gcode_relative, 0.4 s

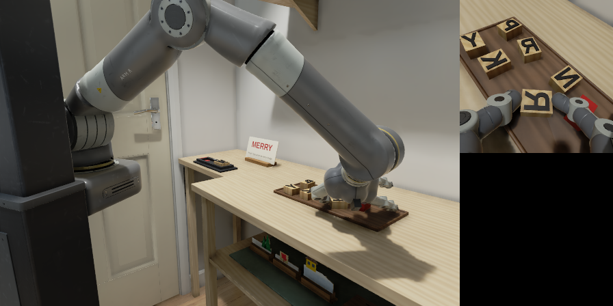R 339 -577 31, 77 19 -61, 28 -96 5, 38, tips 0 -31 176, 30 125 157, 0 30 179, -30 124 157. Base. Camera -418 -599 306, 90 40 -20, 40 -92 -2

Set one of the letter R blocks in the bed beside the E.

G91 G1 X0.4 Y0.4 Z7.6 A0.0 B0.0 C0.0 S20.2
M100 (thumb) 0.0 7.8 -2.4
M100 (index) 0.0 -10.0 8.1
M100 (middle) 0.0 -10.9 -3.7
M100 (ring) 0.0 -9.7 7.7
